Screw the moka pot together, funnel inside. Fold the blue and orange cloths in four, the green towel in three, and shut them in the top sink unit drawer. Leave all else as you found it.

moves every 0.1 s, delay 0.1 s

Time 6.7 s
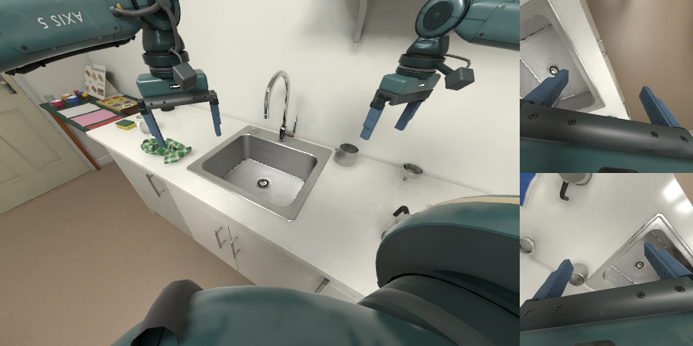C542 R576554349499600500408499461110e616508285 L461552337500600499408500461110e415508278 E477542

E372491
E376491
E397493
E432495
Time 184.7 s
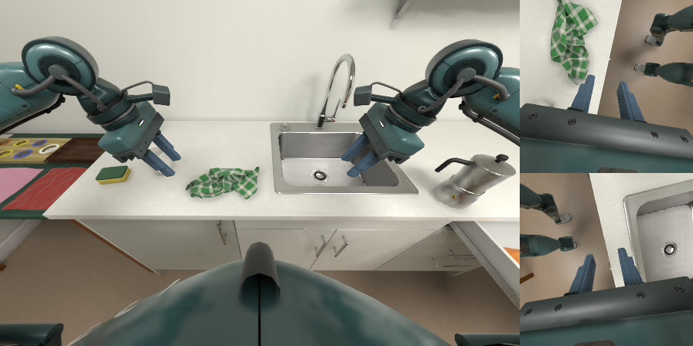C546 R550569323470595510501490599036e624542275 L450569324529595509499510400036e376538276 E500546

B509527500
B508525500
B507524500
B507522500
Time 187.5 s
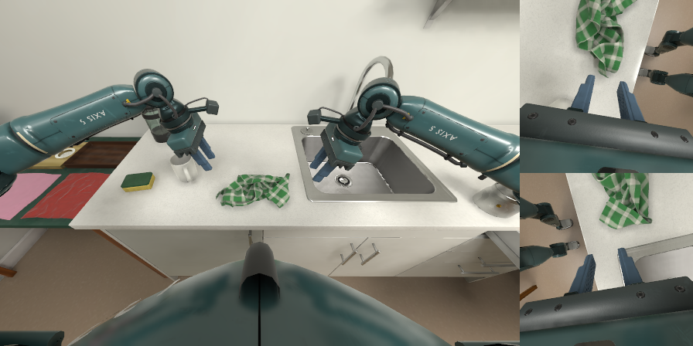C546 R535587334471595505501495600036e613550288 L466586345530595504499504400036e390544294 E500546

R474530519498500500500 L528530539498499500500
R475528518498500500500 L526529536498499500500
R478524515498500500500 L522524531
R484518511 L517519524499500499500
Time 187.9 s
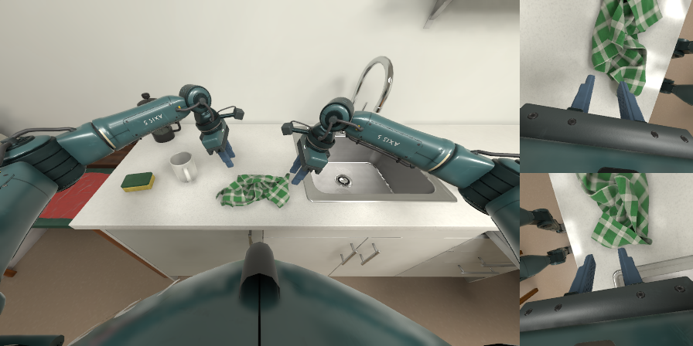C546 R525598341471596501500499600036e602555296 L476598359529596501500501400036e408549305 E500546

R491510506500500501500 L510510513
hold
R500499500500500500500 L500499501
hold
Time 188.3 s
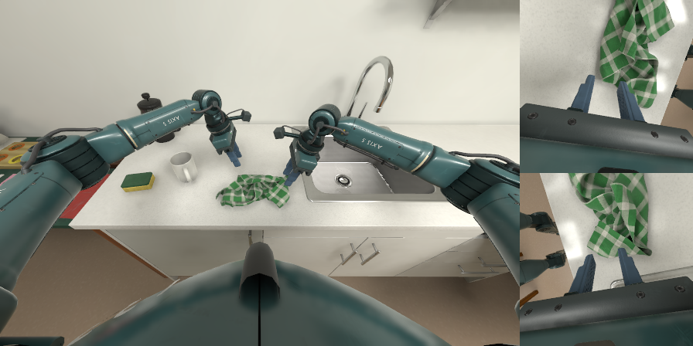C546 R521603344470595500500500600036e597558299 L481603365530595500500500400036e416551308 E500546

hold
hold
hold
R501500500
R502500500 L501499500
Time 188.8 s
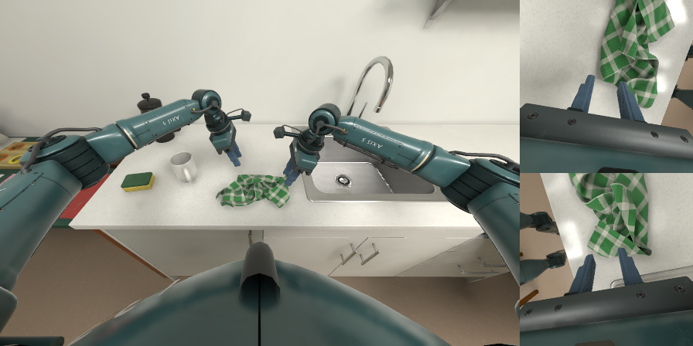C546 R521603344471596500500500600036e597558299 L481603365530595500500500400036e416551308 E500546

hold
hold
hold
R503490497501499507496 L504503499497500499492
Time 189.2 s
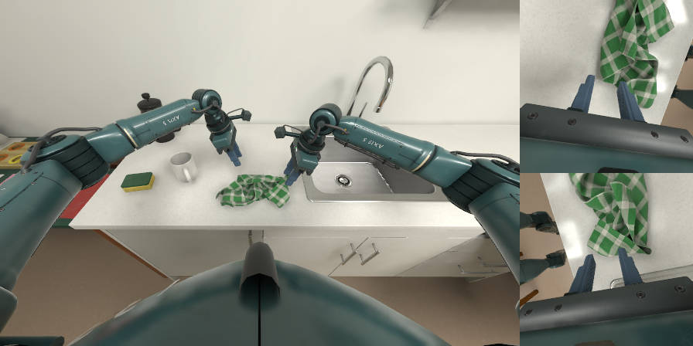C546 R521603344470596500500500600036e598558299 L481603365530595500500500400036e416551308 E500546

R508479493501499514500 L510506497493499497500
R513468489502499521500 L515509496489499495500
R515461487502498526500 L518511495487499494500
R517455485503497530500 L519513495486499493500
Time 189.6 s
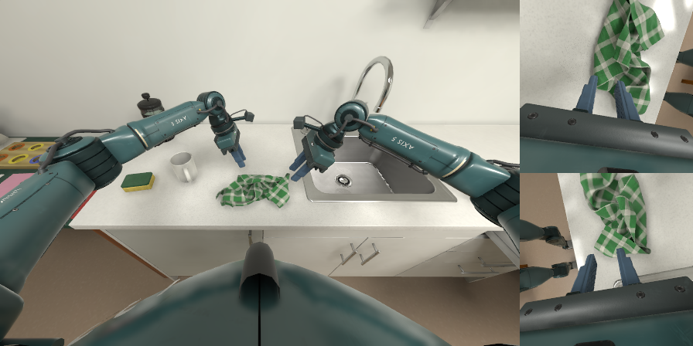C546 R525592340449586502499498600032e606558292 L486605364535593489501488401028e420553309 E500546

R518453485503498531500 L520513496485498493500
R519452485503498531500 L520513496485498494500
R518456486503498528500 L519511496486499494500
R515463488503499523500 L515509497488499495500
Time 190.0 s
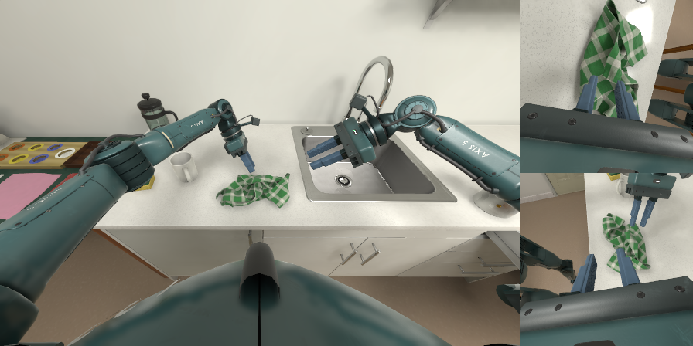C546 R533573334417556503499492600032e620559275 L494611362544585470501467406028e434556311 E500546

R511471491502499518500 L511508497491499497500
R506484495501499511500 L505504498496500499500
L501501500499500499500
hold
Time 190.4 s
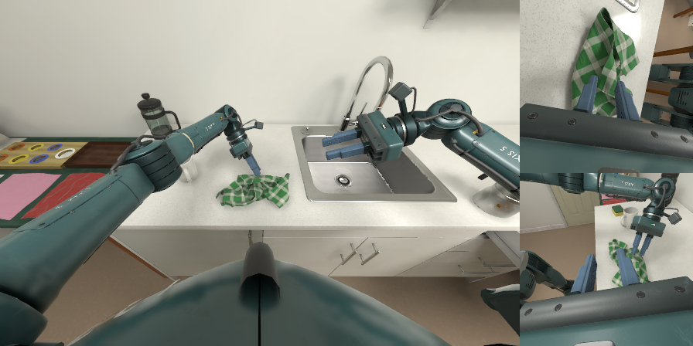C546 R537563331407536504500489599032e625559266 L498613360548579462500457410028e448556311 E500546

hold
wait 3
R499501500
hold
hold
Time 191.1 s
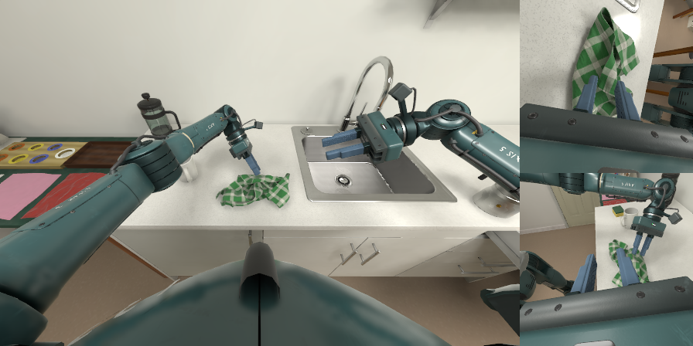C546 R537563331407536504500489599032e625559266 L498613360548579462500457410028e449556311 E500546

hold
L501504499
L502508498
L503511496
L504512495
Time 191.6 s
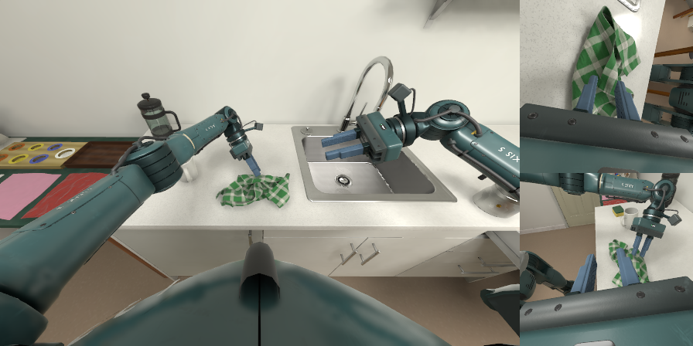C546 R537563331407536503500489599032e625559266 L498615360548579462500457410028e449557311 E500546

L504511496
L503508497
hold
hold
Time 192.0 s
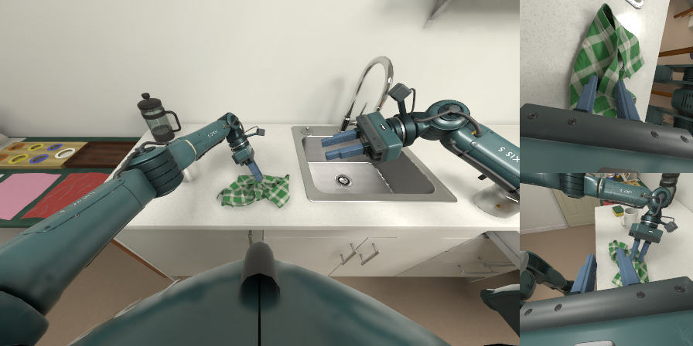C546 R537563331407536503500489599032e625559266 L500619358548579462500457410028e448559310 E500546

hold
L500500500500500500490
L501500500500500500490
L500500500500500500490
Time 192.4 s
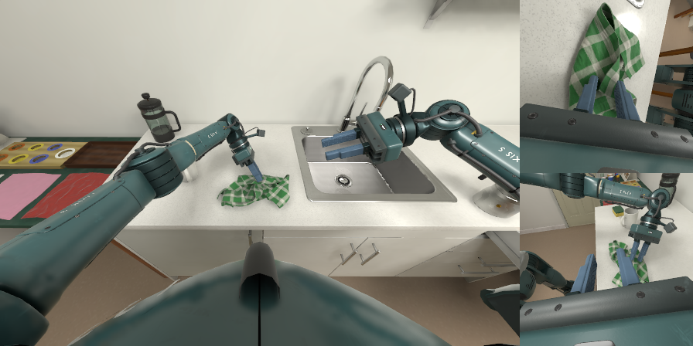C546 R537563331407536503500489599032e625559266 L500619358548579462500457410023e448560310 E500546

L500500500500500500491
L500500500500500500491
hold
L500500500500500500495
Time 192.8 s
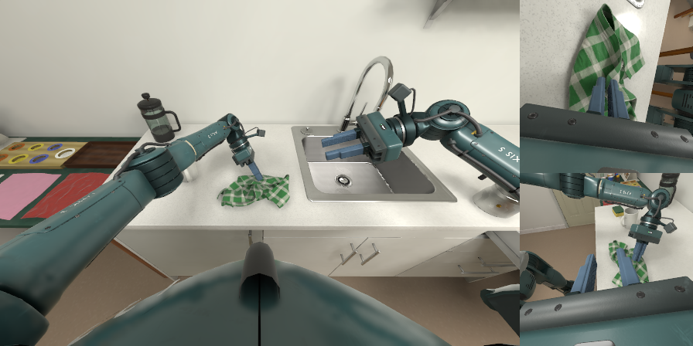C546 R537563331407536503500489599032e625559266 L500619358548579462500457410007e448560310 E500546

hold
hold
hold
L500497499502500501500
L500491497504500501500
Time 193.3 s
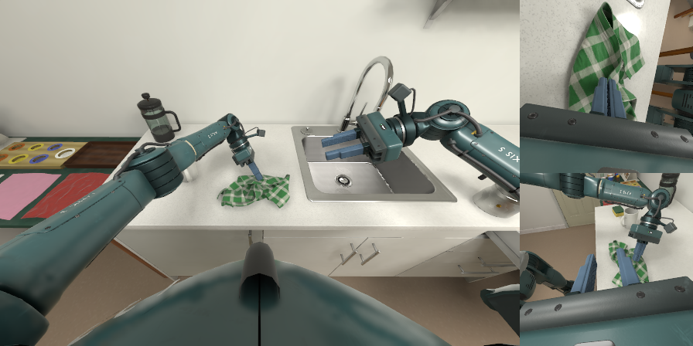C546 R537563331407536503500489599032e625559266 L500619358548579462500457410002e448560310 E500546

L499485494507501502500
L499480491510501502500
L500478490511501502500
L501481491509501502500
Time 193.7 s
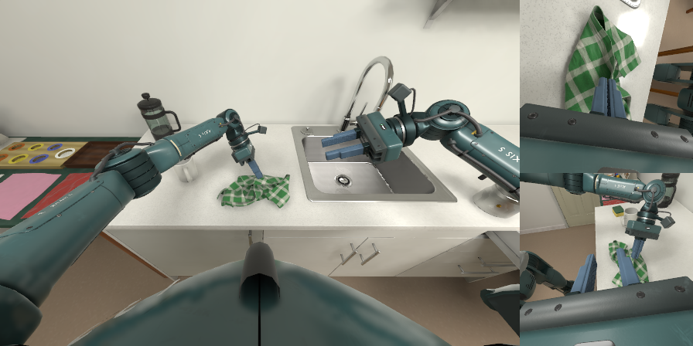C546 R537563331407536503500489599032e625559266 L500615357546583468500464407002e434560310 E500546

L501488494506501501500
hold
L500498500
L500499500500500500500
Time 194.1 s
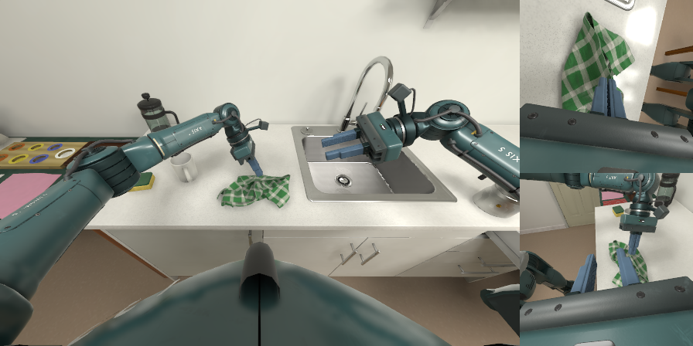C546 R537563331407536503500489599032e625559266 L500608354544587477500475403002e427558309 E500546

hold
hold
L497489497502500501500
L494477494505500501500
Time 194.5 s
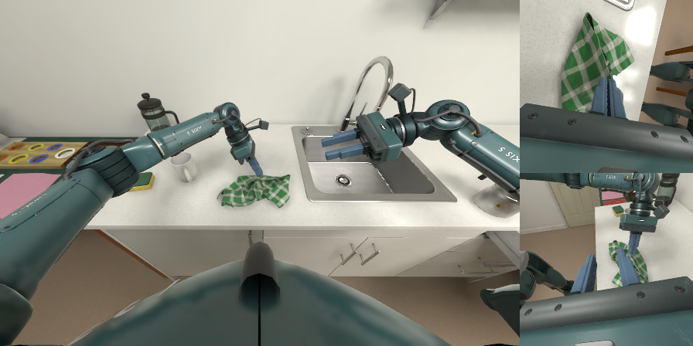C546 R537563331407536503500489599032e625559266 L500608354544587477500475403002e427558309 E500546

L491465491507500502500
L488457488508500503500
L487450487510500503500
L486448486510500503500
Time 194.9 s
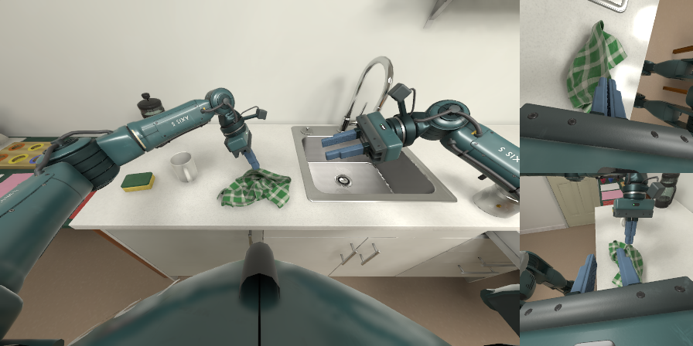C546 R537563331407536503500489599032e625559266 L497594350541590486501484401002e418552308 E500546

L486449486510500503500
L486448486510501503500
Re500500500 L487448487509501503500e485470494
L487450488508500503500
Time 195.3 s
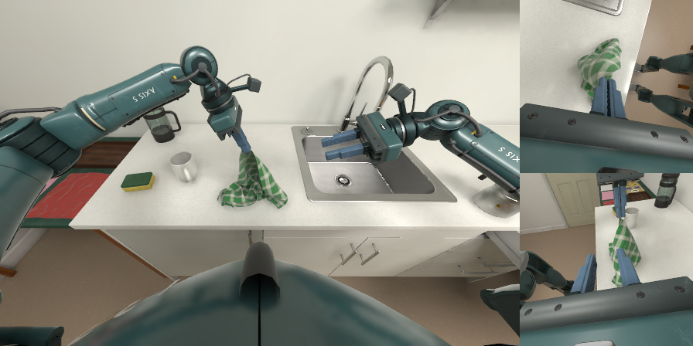C546 R537563331407536503500489599032e625559266 L491572345537593500501500400002e409541306 E500546

L488452489508500502500
L488452491507500502500
L488453493506500502500
L489455495505500502500
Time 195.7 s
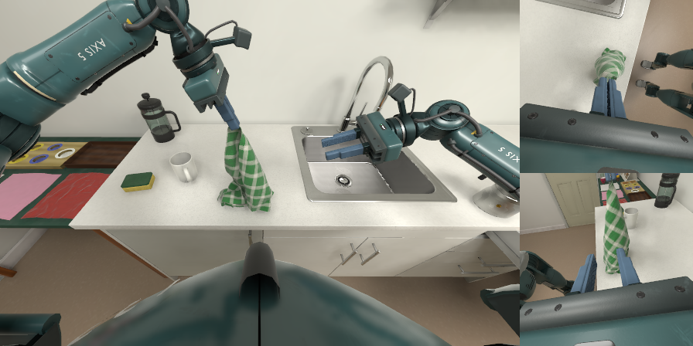C546 R537563331407536503500489599032e625559266 L485551340534593511501512401002e404529303 E500546

L489455496505500501500
L489454495505500501500
L489454495506499502500
L489454495506500502500e500469489
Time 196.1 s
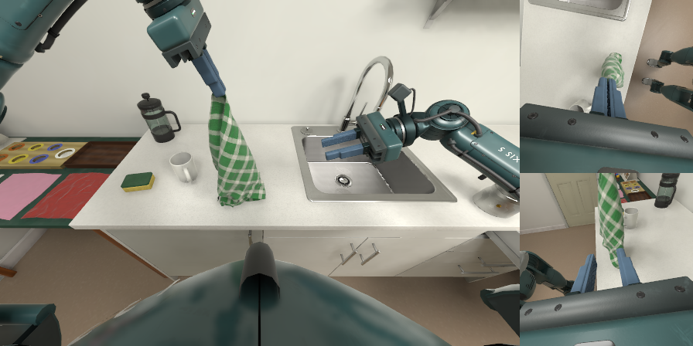C546 R537563331407536503500489599032e625559266 L480531338532593518500519402002e404519301 E500546

Re501496500 L490456495505500501500e499467486
L490458495504500501500e499468484
L492466496504500501500e500473486
L494474498503499501500e502481490
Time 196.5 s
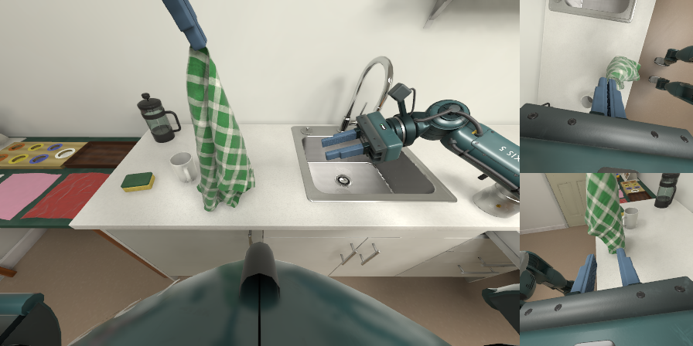C546 R537563331407536503500489599032e625558266 L476512336530592525500527404002e404506296 E500546

L496486499502499500500
L499496500501500500500
R500500500
hold
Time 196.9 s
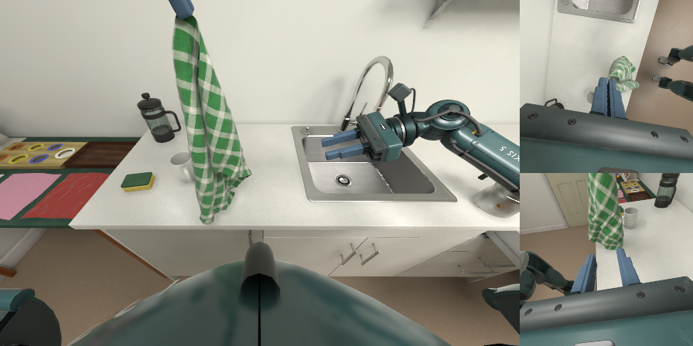C546 R537563331407536503500490599032e625558266 L474505335530591528501530404002e405501293 E500546

hold
hold
hold
L500501500
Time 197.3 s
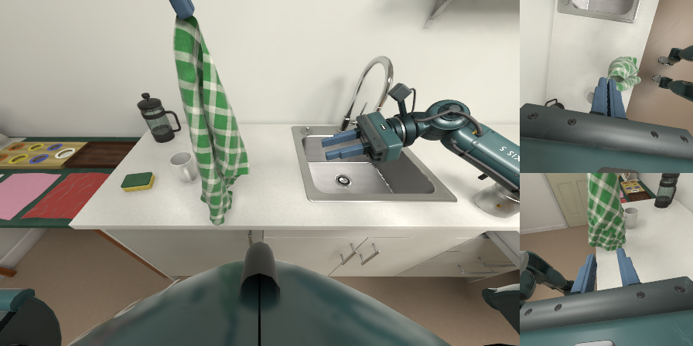C546 R537563331407536503500489599032e625558265 L474505336530591528500530404002e405501293 E500546

hold
hold
hold
hold
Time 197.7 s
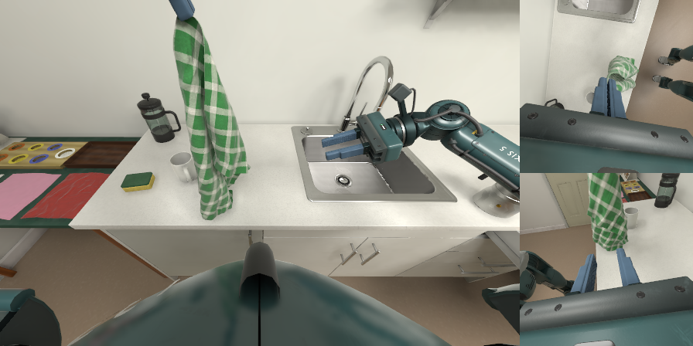C546 R537563331407536503500489599032e625558265 L474505336530591528500530404002e405501293 E500546

hold
hold
hold
hold
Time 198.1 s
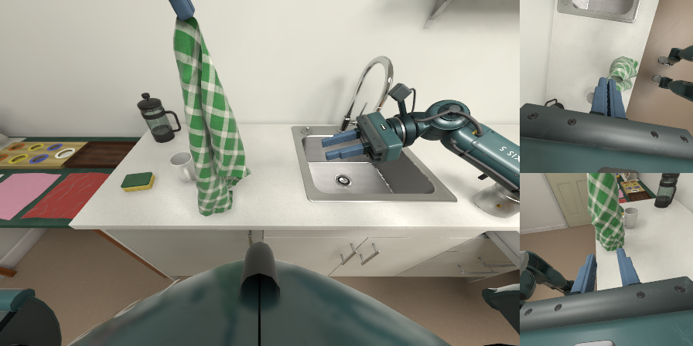C546 R537563331407536503500489599032e625558265 L474505336530591528500530404002e405501293 E500546

hold
hold
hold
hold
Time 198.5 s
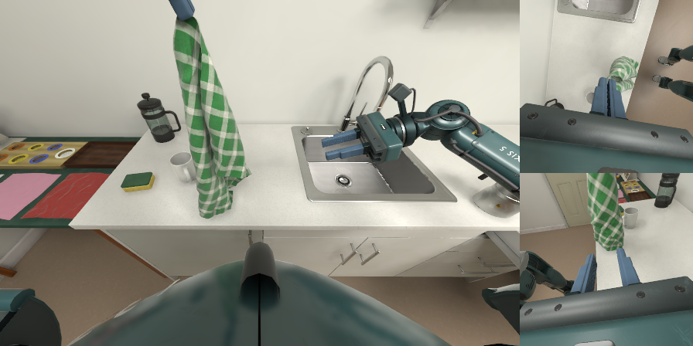C546 R537563331407536503500489599032e625558265 L474505336530591528500530404002e405501293 E500546

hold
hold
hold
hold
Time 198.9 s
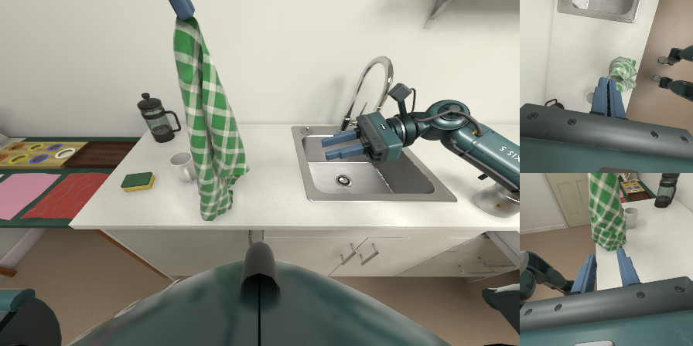C546 R537563331407536503500489599032e625558265 L474505336530591528500530404002e405501293 E500546

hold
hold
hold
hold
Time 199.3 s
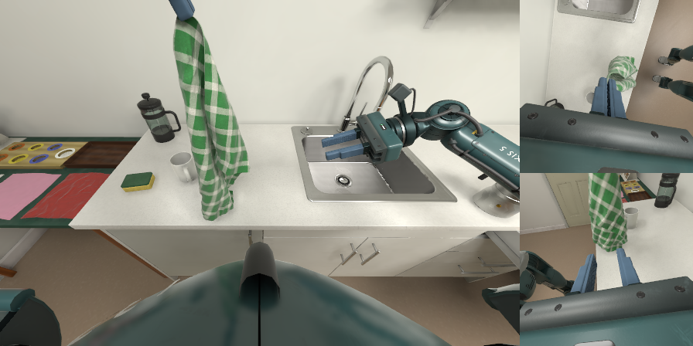C546 R537563331407536503500489599032e625558265 L474505336530591528500530404002e405501293 E500546

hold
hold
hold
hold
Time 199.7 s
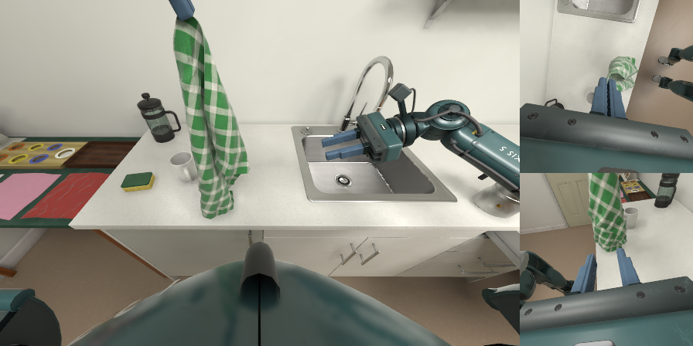C546 R537563331407536503500489599032e625558265 L474505336530591528500530404002e405501293 E500546

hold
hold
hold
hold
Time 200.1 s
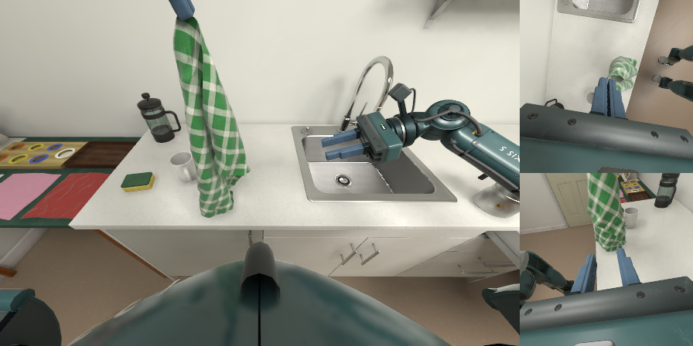C546 R537563331407536503500489599032e625558265 L474505336530591528500530404002e405501293 E500546

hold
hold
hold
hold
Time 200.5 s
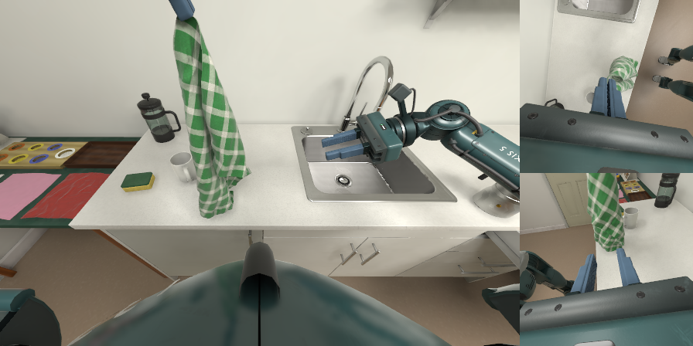C546 R537563331407536503500489599032e625558265 L474505336530591528500530404002e405501293 E500546

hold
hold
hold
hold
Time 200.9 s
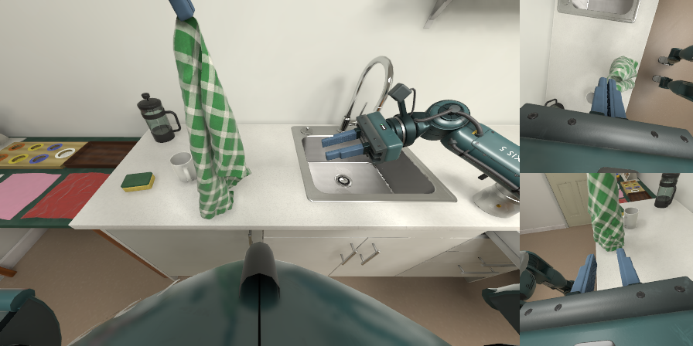C546 R537563331407536503500489599032e625558265 L474505336530591528500530404002e405501293 E500546

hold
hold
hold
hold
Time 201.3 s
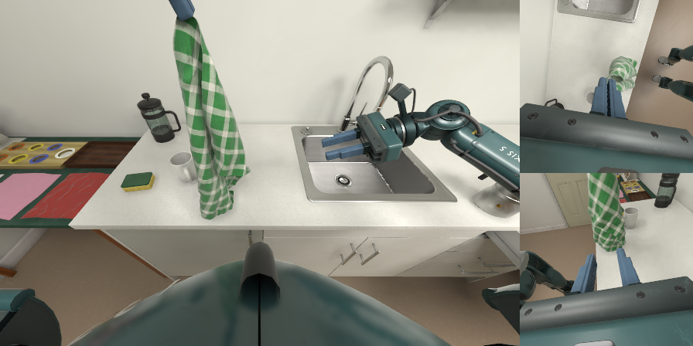C546 R537563331407536503500489599032e625558265 L474505336530591528500530404002e405501293 E500546

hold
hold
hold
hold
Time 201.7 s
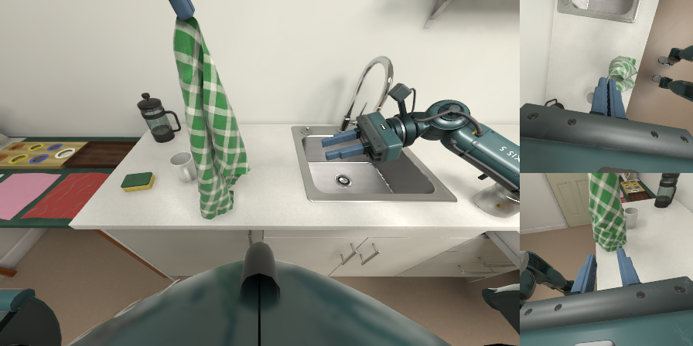C546 R537563331407536503500489599032e625558265 L474505336530591528500530404002e405501293 E500546

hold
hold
L499500500499499505500e505490497
L498501500497498511500e512480494
L497501499496498518500e521472492
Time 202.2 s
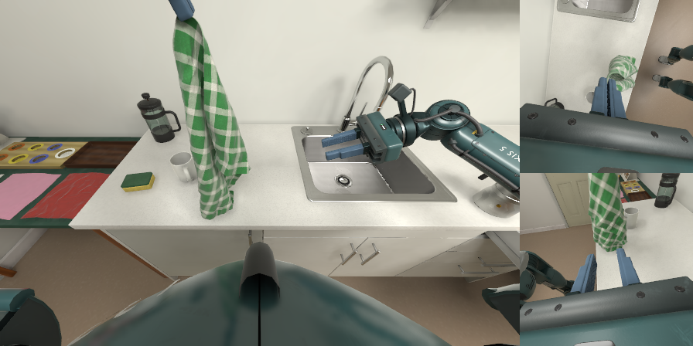C546 R537563331407536503500489599032e626558265 L474505336527592528500529404002e405500293 E500546

L495501499495497522500e528469491
L494501499494496524500e533469490
L493500500494496524500e536471490
L494500500494496525500e539471486
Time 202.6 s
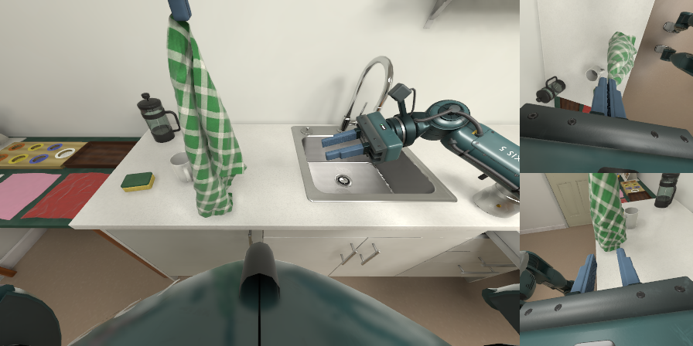C546 R537563331407536503500489599032e625558265 L472506335497598521497521402002e416487289 E500546

L494500499494496525500e544469480
L494499499494496525500e550471475
L494498499494496524500e555477475
L494498499494496524500e559485477
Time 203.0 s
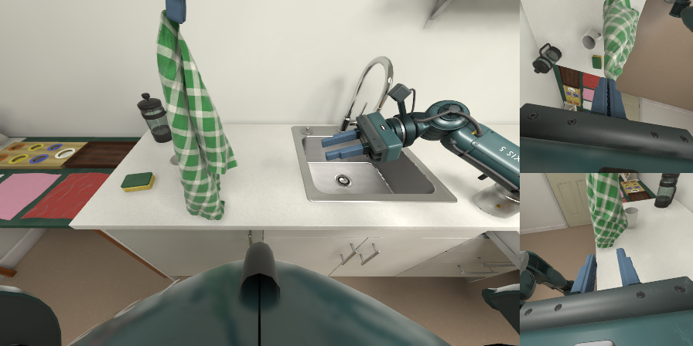C546 R537563331407536503500489599032e626559265 L469506335461591511496510401002e435475281 E500546

L493498499494496523500e559494480
L494497499495497520500e549500486
L496498500497498514500e532503492
L497500500499499508500e515502496
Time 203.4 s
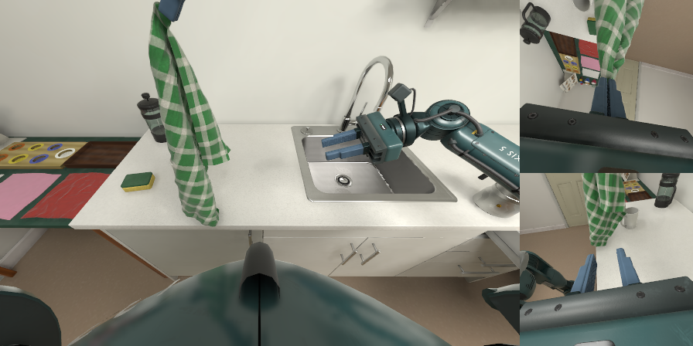C546 R537563331407536503500489599032e625558265 L467504334433574502499501400002e458471273 E500546

hold
hold
hold
hold
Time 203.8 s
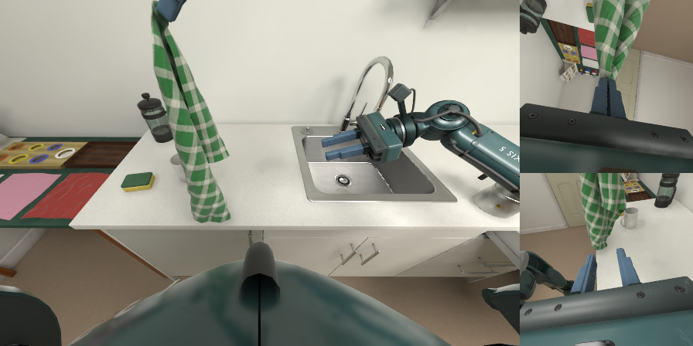C546 R537563331407536503500489599032e626559265 L467504334428570501500501400002e463472272 E500546

hold
hold
hold
hold
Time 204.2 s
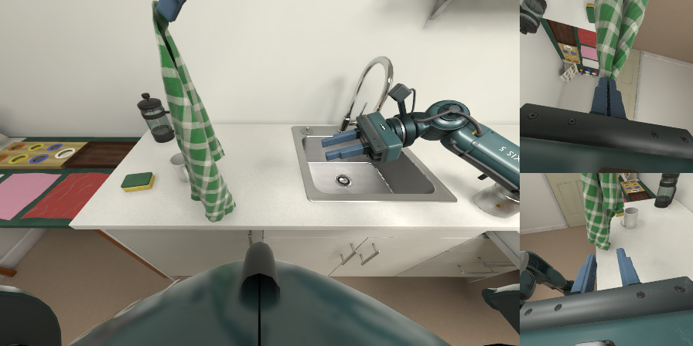C546 R537563331407536503500489599032e625559265 L467504334428570501500501400002e462472272 E500546

hold
hold
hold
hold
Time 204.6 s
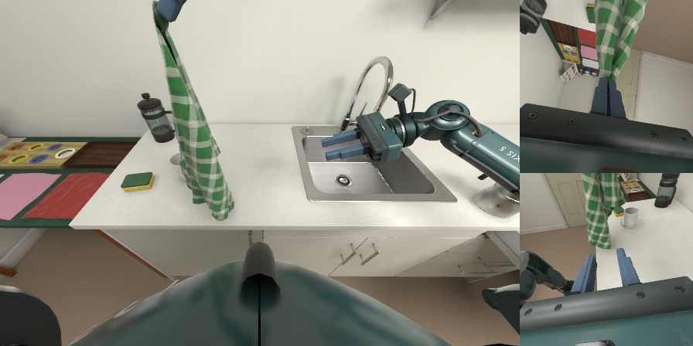C546 R537563331407536503500489599032e625559265 L467504334428570501500501400002e462472272 E500546

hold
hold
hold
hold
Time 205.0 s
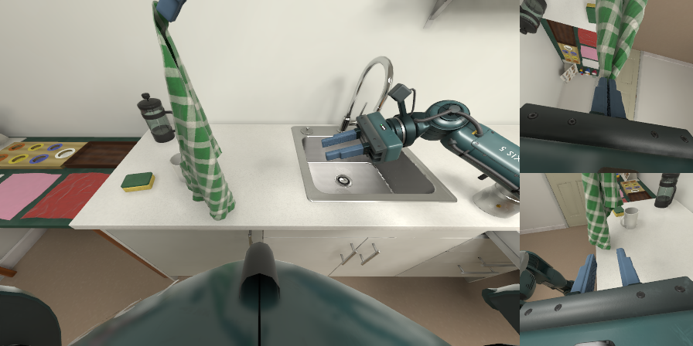C546 R537563331407536503500489599032e625559265 L467504334428570501500501400002e462472272 E500546

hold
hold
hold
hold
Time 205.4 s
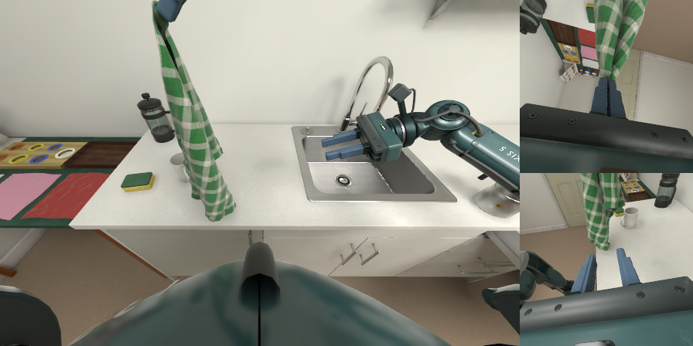C546 R537563331407536503500489599032e625559265 L467504334428570501500501400002e462472272 E500546

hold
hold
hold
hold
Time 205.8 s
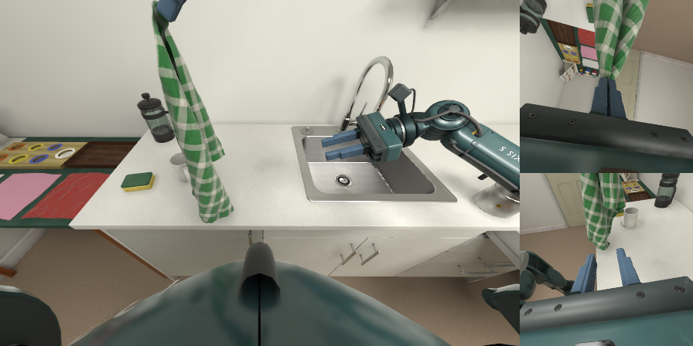C546 R537563331407536503500489599032e625559265 L467504334428570501500501400002e462472272 E500546

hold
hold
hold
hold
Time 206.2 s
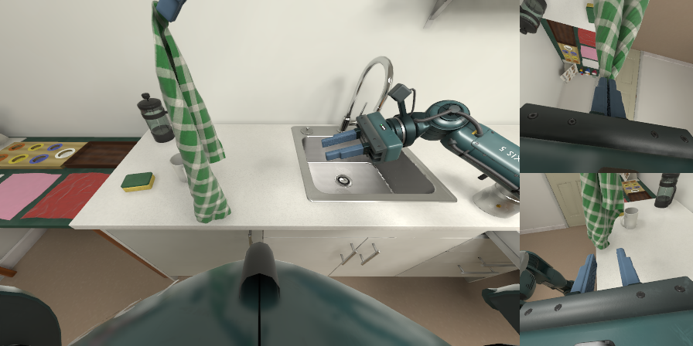C546 R537563331407536503500489599032e625559265 L467504334428570501500501400002e462472272 E500546

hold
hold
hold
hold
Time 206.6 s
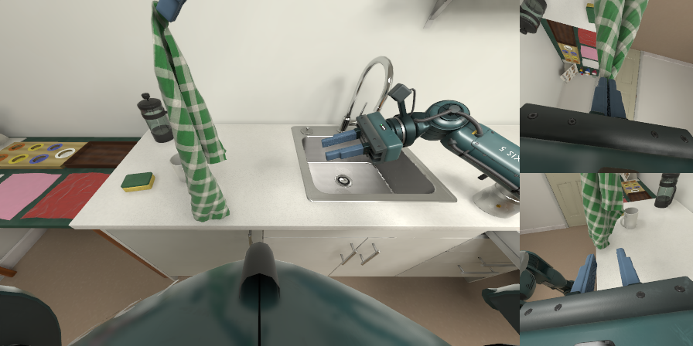C546 R537563331407536503500489599032e625559265 L467504334428570501500501400002e462472272 E500546

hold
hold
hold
R488504500499501505500
R474508500499501511500
